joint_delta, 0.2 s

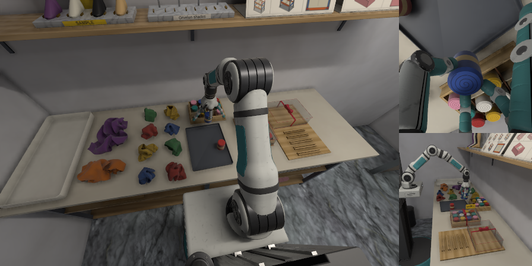R joints -1 39 90 1 51 1, 654 13 157, 0 1 -100, 100 0 0, 45, tips 0 -31 146, 99 -32 141, 18 25 146, -18 24 146, -93 -30 144. Torso joints 737. Base. Camera 15 175 853, 58 -9 -81, -16 -99 0

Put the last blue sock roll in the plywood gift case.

R522570376498550480485t500510496i501500500m495493497r506493497l500500500 B500500500
